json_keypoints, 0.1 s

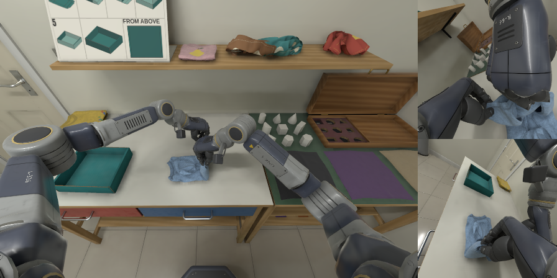R 492 17 925, 0 1 -100, 43 90 1, 0, tips 14 37 125, 21 50 125, 4 48 126, -12 47 121, -28 49 109. L 604 27 925, 4 -10 -99, -40 91 -11, 1, tips 14 -36 124, 20 -52 126, 4 -51 126, -13 -46 122, -27 -49 110. Base. Head 0 46. Camera 115 -1 1444, 69 0 -72, 0 -100 0
{"right": {"points": [492.3, 16.4, 1044.8, 487.9, 8.1, 924.7, 496.4, 26.2, 924.9], "thumb": [14.4, 36.9, 125.2], "index": [21.2, 49.5, 125.4], "middle": [3.6, 47.5, 126.0], "ring": [-12.1, 47.0, 121.2], "little": [-27.6, 48.7, 108.8]}, "left": {"points": [598.5, 38.4, 1044.5, 599.5, 36.4, 924.1, 607.9, 17.3, 926.3], "thumb": [14.0, -35.5, 124.4], "index": [20.1, -52.0, 125.5], "middle": [4.2, -51.0, 126.0], "ring": [-12.6, -46.5, 122.0], "little": [-27.4, -48.9, 109.6]}, "base": [0.0, 0.0, 0.000], "head": [-0.001, 0.800]}

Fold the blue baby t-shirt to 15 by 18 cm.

{"right": {"points": [493.5, 31.3, 1030.0, 488.4, 20.8, 910.2, 496.9, 38.9, 909.9], "thumb": [17.6, 63.1, 114.6], "index": [19.4, 35.9, 119.6], "middle": [4.6, 41.1, 122.4], "ring": [-12.5, 47.3, 121.6], "little": [-27.5, 49.5, 109.7]}, "left": {"points": [597.6, 51.6, 1029.5, 599.3, 47.9, 909.2, 607.4, 29.8, 911.5], "thumb": [17.4, -58.7, 114.9], "index": [19.6, -40.0, 120.5], "middle": [4.7, -42.8, 121.7], "ring": [-12.6, -46.4, 122.0], "little": [-27.4, -48.8, 109.6]}, "base": [0.0, 0.1, 0.000], "head": [-0.001, 0.797]}
